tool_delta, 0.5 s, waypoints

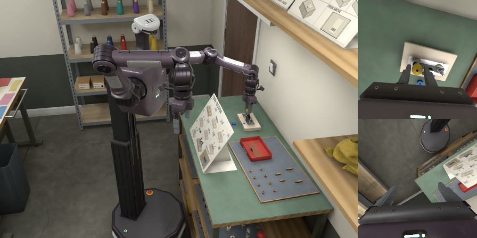R 7 741 1105, 0 100 0, 36 0 93, 110. L 451 1152 1865, 0 100 0, 27 0 -96, 33. Base. Camera 1238, -1 55 84, 100 1 0

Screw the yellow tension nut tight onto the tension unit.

R500500500 L500500500500499367500 B500500500
